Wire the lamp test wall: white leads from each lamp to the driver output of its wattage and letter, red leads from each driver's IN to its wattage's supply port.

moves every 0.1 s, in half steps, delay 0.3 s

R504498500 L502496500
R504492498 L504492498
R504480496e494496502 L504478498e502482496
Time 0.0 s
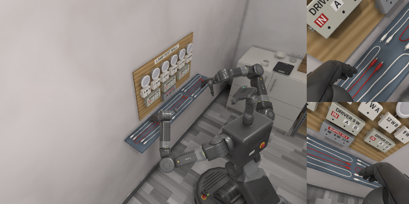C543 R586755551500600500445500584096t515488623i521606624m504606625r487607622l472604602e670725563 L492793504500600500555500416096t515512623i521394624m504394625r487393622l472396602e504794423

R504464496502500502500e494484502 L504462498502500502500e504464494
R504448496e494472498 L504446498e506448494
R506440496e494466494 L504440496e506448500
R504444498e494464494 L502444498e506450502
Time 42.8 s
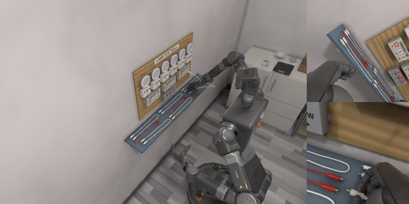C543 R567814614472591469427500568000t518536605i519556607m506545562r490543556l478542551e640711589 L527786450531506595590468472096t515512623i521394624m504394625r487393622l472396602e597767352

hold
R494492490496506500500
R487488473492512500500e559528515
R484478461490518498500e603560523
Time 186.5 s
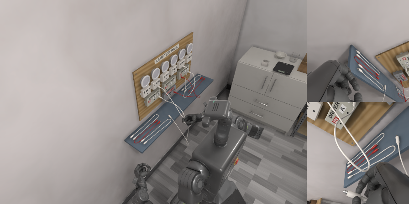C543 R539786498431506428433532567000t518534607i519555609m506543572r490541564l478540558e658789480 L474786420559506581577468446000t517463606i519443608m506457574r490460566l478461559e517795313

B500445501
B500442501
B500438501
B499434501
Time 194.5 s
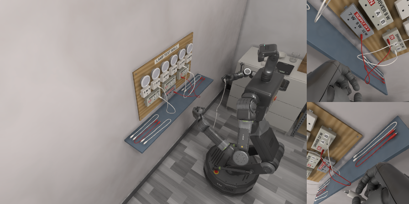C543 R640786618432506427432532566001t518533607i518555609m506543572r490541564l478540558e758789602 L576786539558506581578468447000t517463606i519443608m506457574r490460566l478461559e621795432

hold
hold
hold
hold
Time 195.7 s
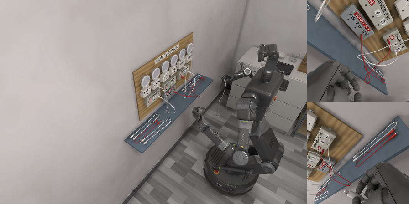C543 R640786618432506427432532566001t518533607i518555609m506543572r490541564l478540558e758789602 L576786539558506581578468447000t517463606i519443608m506457574r490460566l478461559e621795432

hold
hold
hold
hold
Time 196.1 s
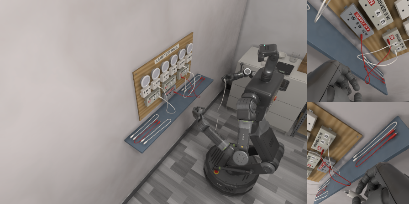C543 R640786618432506427432532566001t518533607i518555609m506543572r490541564l478540558e758789602 L576786539558506581578468447000t517463606i519443608m506457574r490460566l478461559e621795432

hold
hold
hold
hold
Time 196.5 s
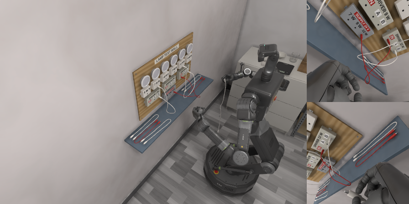C543 R640786618432506427432532566001t518533607i518555609m506543572r490541564l478540558e758789602 L576786539558506581578468447000t517463606i519443608m506457574r490460566l478461559e621795432

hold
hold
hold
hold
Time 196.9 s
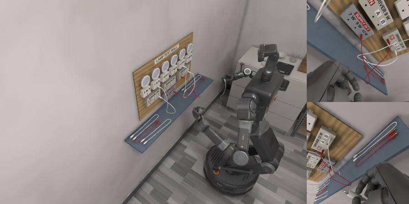C543 R640786618432506427432532566001t518533607i518555609m506543572r490541564l478540558e758789602 L576786539558506581578468447000t517463606i519443608m506457574r490460566l478461559e621795432

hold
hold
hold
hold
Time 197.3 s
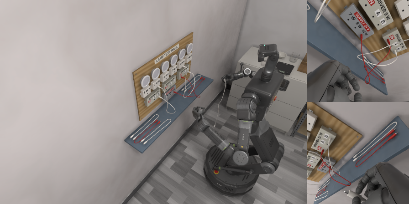C543 R640786618432506427432532566001t518533607i518555609m506543572r490541564l478540558e758789602 L576786539558506581578468447000t517463606i519443608m506457574r490460566l478461559e621795432

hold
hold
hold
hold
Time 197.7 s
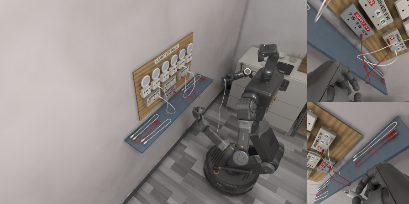C543 R640786618432506427432532566001t518533607i518555609m506543572r490541564l478540558e758789602 L576786539558506581578468447000t517463606i519443608m506457574r490460566l478461559e621795432

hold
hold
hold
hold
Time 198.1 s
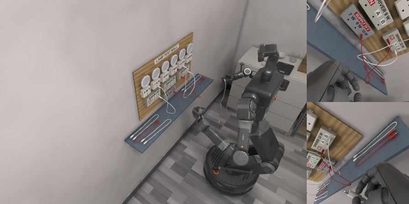C543 R640786618432506427432532566001t518533607i518555609m506543572r490541564l478540558e758789602 L576786539558506581578468447000t517463606i519443608m506457574r490460566l478461559e621795432

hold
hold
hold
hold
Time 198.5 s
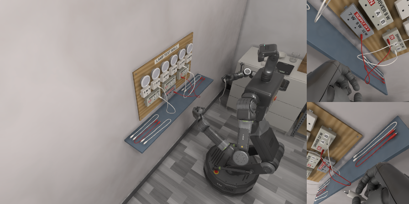C543 R640786618432506427432532566001t518533607i518555609m506543572r490541564l478540558e758789602 L576786539558506581578468447000t517463606i519443608m506457574r490460566l478461559e621795432

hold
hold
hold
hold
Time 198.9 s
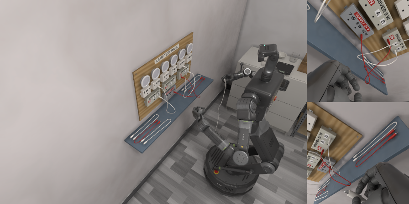C543 R640786618432506427432532566001t518533607i518555609m506543572r490541564l478540558e758789602 L576786539558506581578468447000t517463606i519443608m506457574r490460566l478461559e621795432

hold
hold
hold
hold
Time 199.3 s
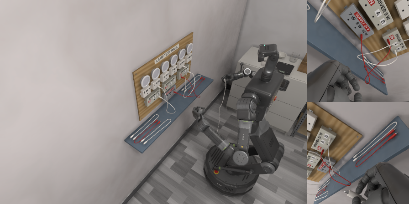C543 R640786618432506427432532566001t518533607i518555609m506543572r490541564l478540558e758789602 L576786539558506581578468447000t517463606i519443608m506457574r490460566l478461559e621795432

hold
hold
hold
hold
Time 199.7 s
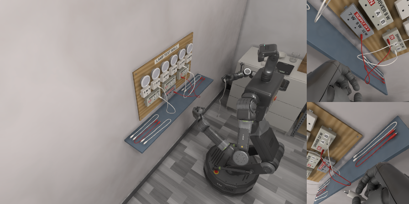C543 R640786618432506427432532566001t518533607i518555609m506543572r490541564l478540558e758789602 L576786539558506581578468447000t517463606i519443608m506457574r490460566l478461559e621795432

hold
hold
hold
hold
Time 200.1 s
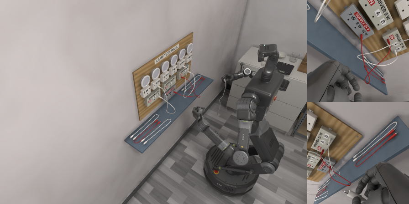C543 R640786618432506427432532566001t518533607i518555609m506543572r490541564l478540558e758789602 L576786539558506581578468447000t517463606i519443608m506457574r490460566l478461559e621795432

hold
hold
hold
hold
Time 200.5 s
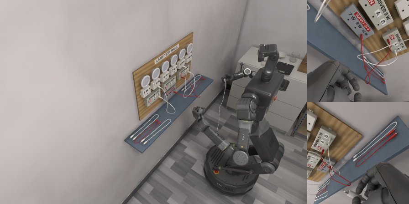C543 R640786618432506427432532566001t518533607i518555609m506543572r490541564l478540558e758789602 L576786539558506581578468447000t517463606i519443608m506457574r490460566l478461559e621795432

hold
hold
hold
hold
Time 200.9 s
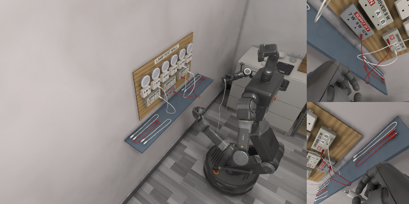C543 R640786618432506427432532566001t518533607i518555609m506543572r490541564l478540558e758789602 L576786539558506581578468447000t517463606i519443608m506457574r490460566l478461559e621795432

L470492493492502508500
L439486483483504519500
L395476471475506531500
L371472464468508539500
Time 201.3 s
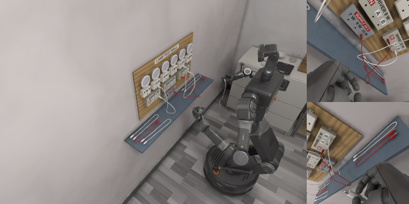C543 R640786618432506427432532566001t518533607i518555609m506543572r490541564l478540558e758789602 L576786539558506581578468447000t517463606i519443608m506457574r490460566l478461559e621795432

L354464459462508544500
L354464459460508546500
L355468466460510548500
L361478474460510548500
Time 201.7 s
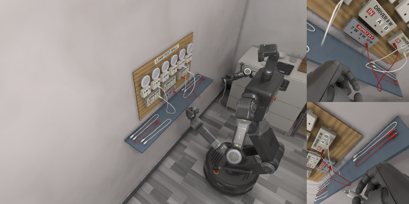C543 R640786618432506427432532566001t518533607i518555609m506543572r490541564l478540558e758789602 L559783534558528577581474448000t517463606i519443608m506457574r490460566l478461559e604787430

L380504499460508546500
L397534525462506546500
L417568558464506544500
L430592583466508543500
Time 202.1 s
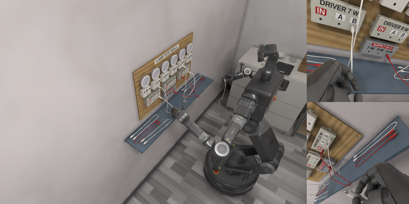C543 R640786618432506427432532566001t518533607i518555609m506543572r490541564l478540558e759789602 L535779526550559563584484448000t517463606i519443608m506457574r490460566l478461559e582769431

L440606599475506529500
L441608602487502515500
L452594588
L465574569
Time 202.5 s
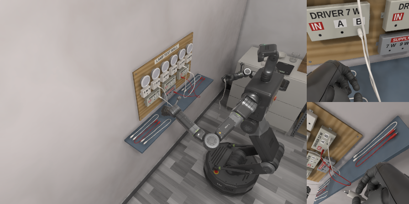C543 R640786618432506427432532566001t518533607i518555609m506543572r490541564l478540558e759789602 L513790532529587540584497446000t517463606i519443608m506457574r490460566l478461559e570766443

L482544545
L495520524
hold
hold
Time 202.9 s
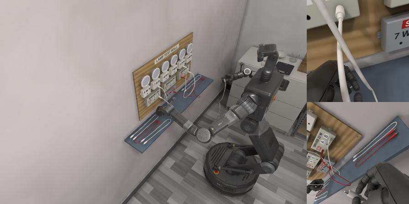C543 R640786618432506427432532566001t518533607i518555609m506543572r490541564l478540558e759789602 L502808548524591535583499445000t517463606i519443608m506457574r490460566l478461559e565776463

hold
hold
hold
L502500502
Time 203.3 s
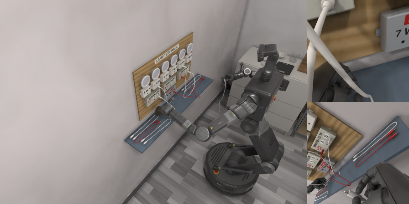C543 R640786618432506427432532566001t518533607i518555609m506543572r490541564l478540558e759789602 L501811550523591535584500445000t517463606i519443608m506457574r490460566l478461559e565778466

hold
hold
hold
hold
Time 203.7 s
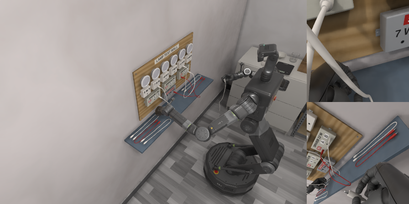C543 R640786618432506427432532566001t518533607i518555609m506543572r490541564l478540558e759789602 L501811551523591535584500445000t517463606i519443608m506457574r490460566l478461559e565778466

hold
hold
hold
hold
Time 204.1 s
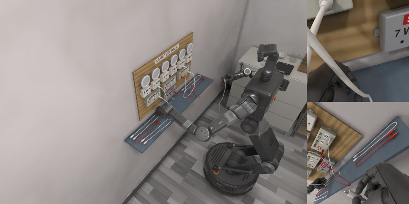C543 R640786618432506427432532566001t518533607i518555609m506543572r490541564l478540558e759789602 L502811551523591535584500445000t517463606i519443608m506457574r490460566l478461559e565778466

hold
hold
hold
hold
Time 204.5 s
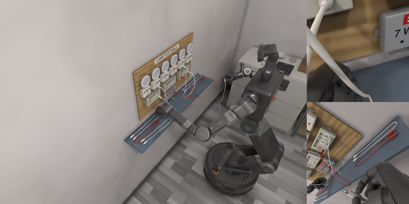C543 R640786618432506427432532566001t518533607i518555609m506543572r490541564l478540558e759789602 L502811551523591535584500445000t517463606i519443608m506457574r490460566l478461559e565778466

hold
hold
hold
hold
